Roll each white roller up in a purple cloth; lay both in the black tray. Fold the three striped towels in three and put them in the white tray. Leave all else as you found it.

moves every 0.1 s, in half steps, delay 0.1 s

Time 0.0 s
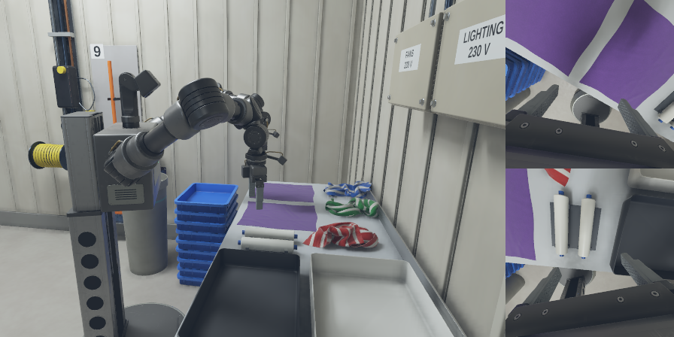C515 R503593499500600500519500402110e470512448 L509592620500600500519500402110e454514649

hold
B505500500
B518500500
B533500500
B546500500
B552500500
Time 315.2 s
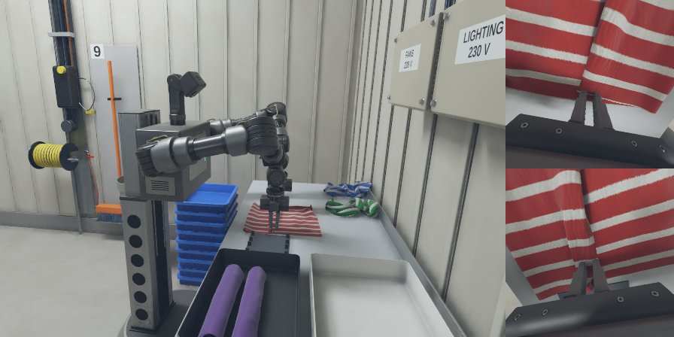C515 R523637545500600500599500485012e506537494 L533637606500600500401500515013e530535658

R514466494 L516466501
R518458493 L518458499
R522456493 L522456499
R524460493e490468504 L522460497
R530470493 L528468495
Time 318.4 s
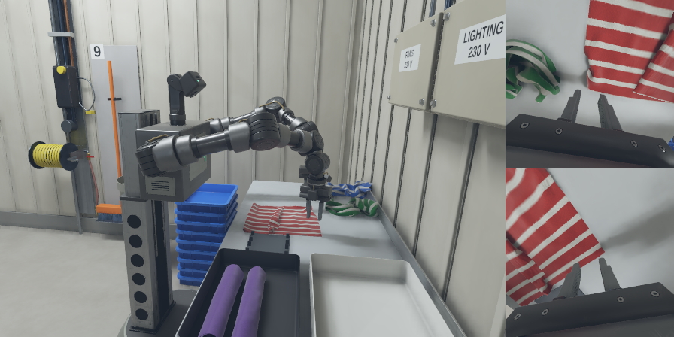C515 R561625537500600501585501447033e509538507 L568622599500600500401500515032e530530644

R510522496498530500500 L502514498
R508524496498528500500 L502514498
R510522498500524498500 L502514498
R508526498500520498500e504516504 L500516498
R506526498500516500500 L500518498
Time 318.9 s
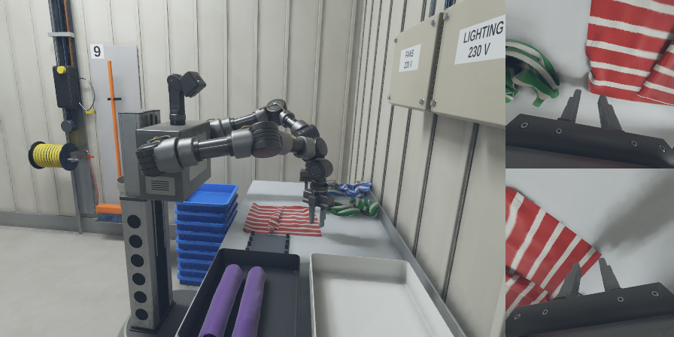C515 R563631536500600500569500427033e510544509 L568626599500600500401500515032e530533643

R504528498500512500500 L498522500
R504526498500508500500 L500526502
R502522498 L500530500
R500516500500502500500 L500530500
R500514500 L498526500
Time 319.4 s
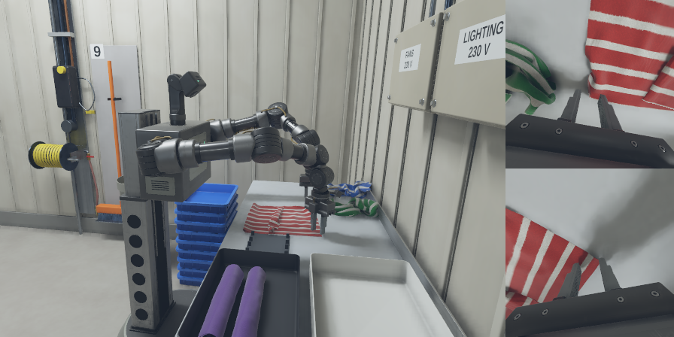C515 R564637535500600500563500422033e511549510 L568632599500600500401500515032e532537643

R500512500 L498524500
R500508500 L500516500
R500506500 L500512500
hold
hold
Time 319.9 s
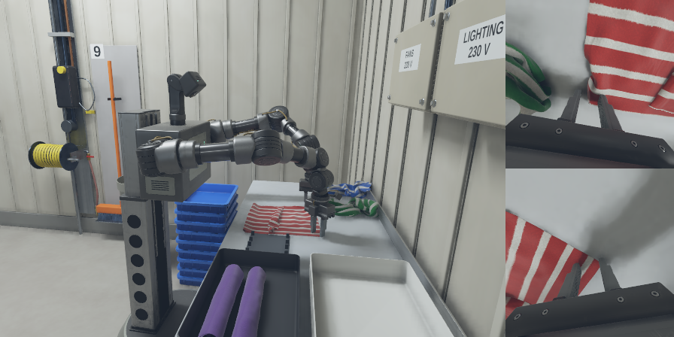C515 R564639536500600500562500422033e511550510 L568637599500600500401500515032e533540642

hold
R498504500500500500497 L502500500500500500497
hold
L500500500
R500504500500500500497 L500500500500500500497
L500500500
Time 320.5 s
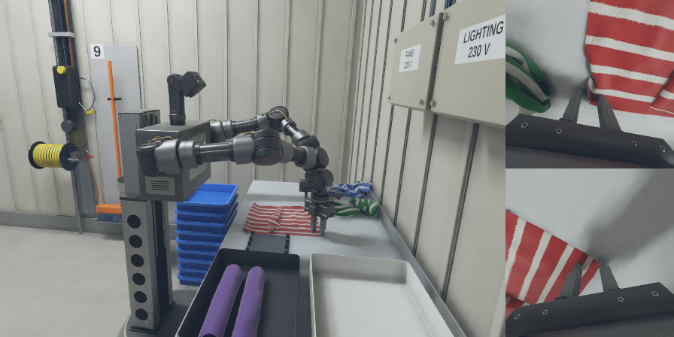C515 R564639536500600500562500422028e511550509 L568637599500600500401500515026e533540643

R500506500500500500497 L500500500500500500497
R500506498 L500500498
R500504498500500500497 L500500498500500500497
hold
R500506498500500500497 L500502500500500500497
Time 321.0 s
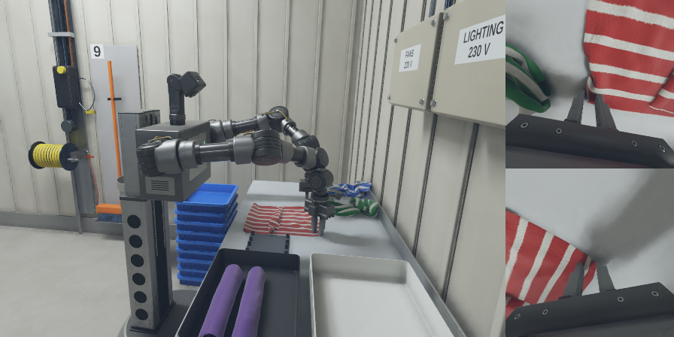C515 R564639536500600500562500422023e511550509 L568637599500600500401500515020e533540642

hold
R498504500500500502497 L502500500500500500497
hold
R500506500500500500497 L500500498500500502497
hold
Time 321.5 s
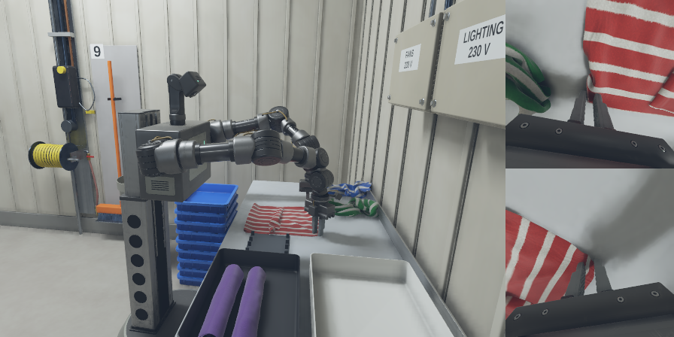C515 R564639535500600500562500421015e511550509 L568637599500600500401500515011e533540642

R498504498500500500497 L500500500500500500497
R500506500
R500506500500498500497 L502500502500500500497
hold
R500504500500500502497
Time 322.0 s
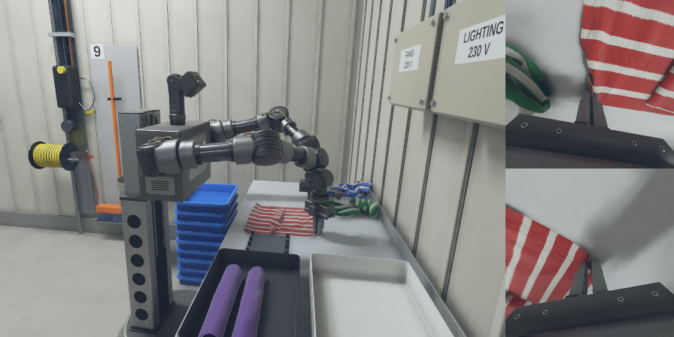C515 R564639536501600500562500422009e511550509 L568637599500600500401500515002e533540643

hold
R500506500500500500497
hold
hold
hold
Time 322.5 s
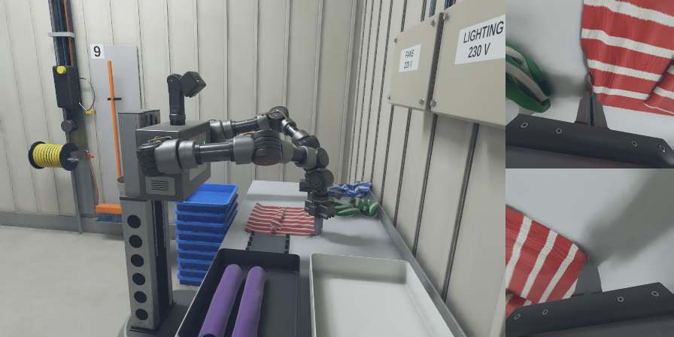C515 R564639536501600500562500422000e511550509 L568637599500600500401500515002e533540643

R498506500
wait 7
R498500500500498502538
R498494500500496502500
R500488500500492500500
R500482498500490500500 L500500498
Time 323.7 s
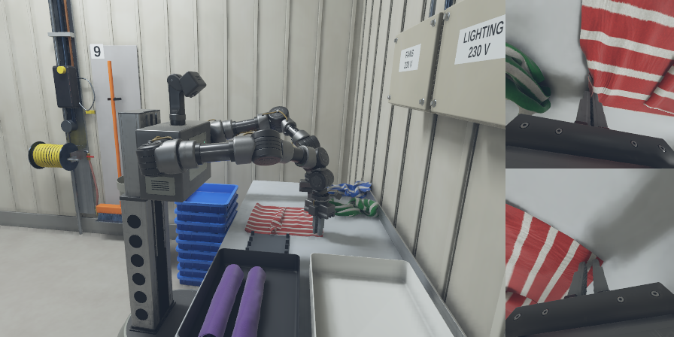C515 R564638536500600500564500424026e511549509 L568637599500600500401500515002e533540643

R498482498500488500500 L498500500
R498486500500486500500 L498500500
R500490500500480500500
R500490500500476500500
R498488500500472500500
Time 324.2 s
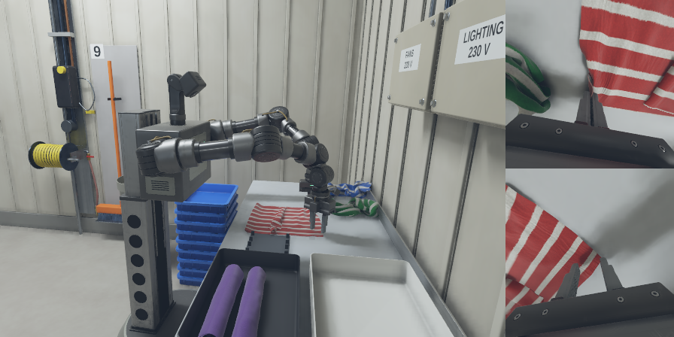C515 R564634535500600500575500434038e511546509 L568637599500600500401500515002e533540643

R496488498500470500500
R498490498500468500500
R498490500500466500500
R498490500500466500500
R498490498500468500500
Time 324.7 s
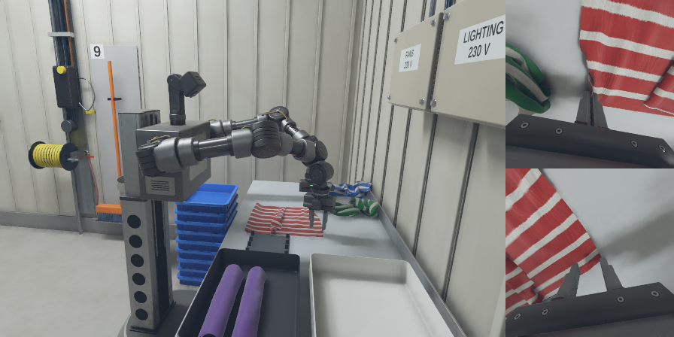C515 R564632535500600500591500458038e510542509 L568637599500600500401500515002e533540643

R498492498500470500500e496480502
R498494498500472500500
R498494500500474500500
R498496500500480500500
R498496500500486500500e500504496
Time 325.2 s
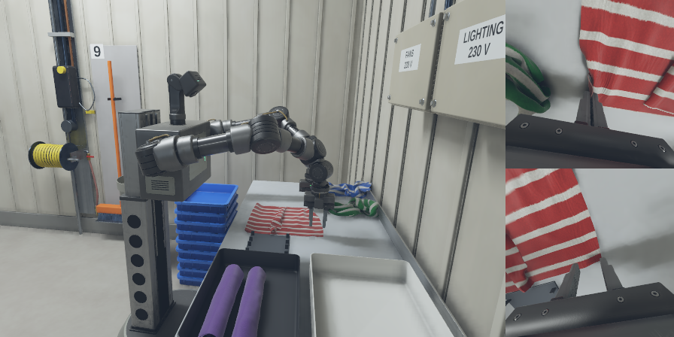C515 R563630535500600500598500481038e509539509 L568637599500600500401500515002e533540642

R498498498500490500500
hold
R500500500
hold
hold
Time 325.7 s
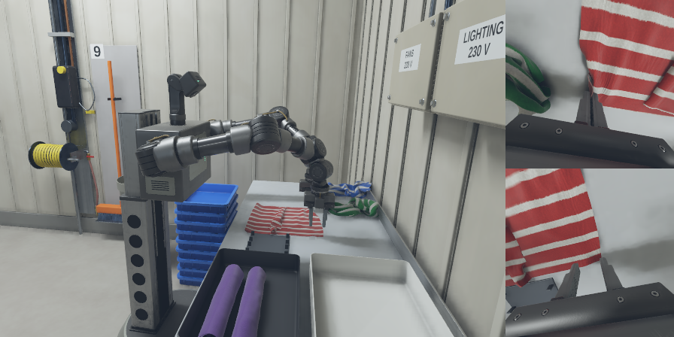C515 R563630535500600500599500485038e509539509 L568637599500600500401500515002e533540643

hold
R500510500500498500500
R502522500500494500500
R502532500500492500500
R502532498500494500500
R502526498500496498500
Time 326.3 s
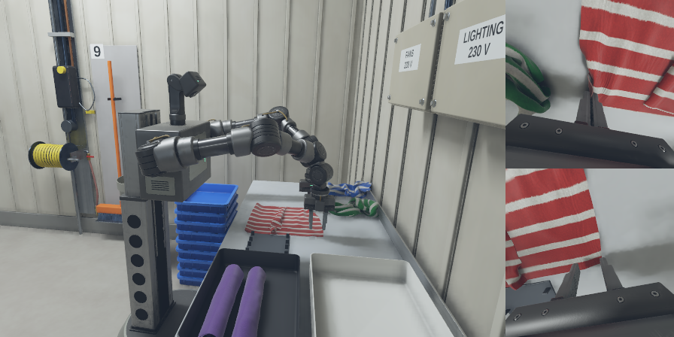C515 R563635535499600500599501489038e510543509 L568637599500600500401500515002e533540643

R500520500
R500514500
R500512500
R500508500
R500506500
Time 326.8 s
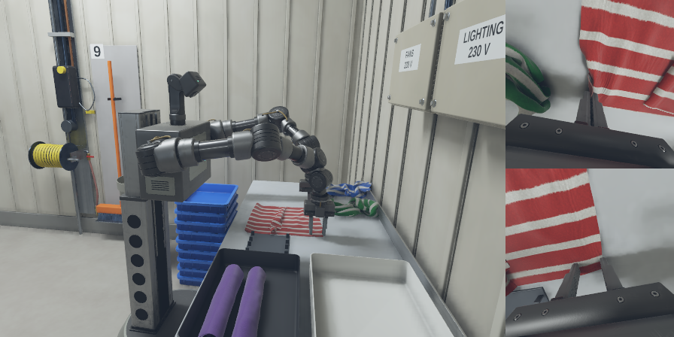C515 R564639535500600500600500490038e510545509 L568637599500600500401500515002e533540643

hold
hold
R500506500500500500497
hold
hold
R500506500500500500497
